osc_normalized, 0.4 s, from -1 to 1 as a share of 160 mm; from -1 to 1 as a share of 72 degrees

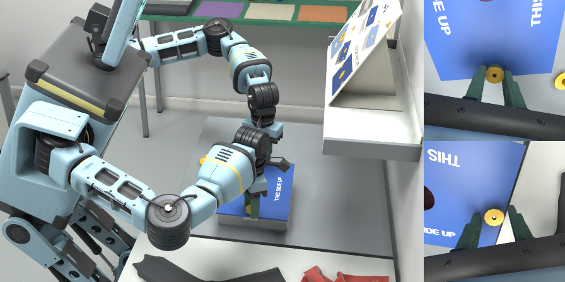R 523 -138 90, 1 0 -100, 39 -92 0, 43. L 537 95 97, 0 -1 -100, -93 37 0, 28. Base. Camera 597 -1306 1041, -13 84 -53, 99 13 -2

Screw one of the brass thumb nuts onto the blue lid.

[0.002, 0.003, 0.000, -0.004, 0.005, 0.597, 0.22, 0.000, 0.000, 0.000, 0.000, 0.000, 0.000, 0.61, 0.000, 0.000, 0.000]
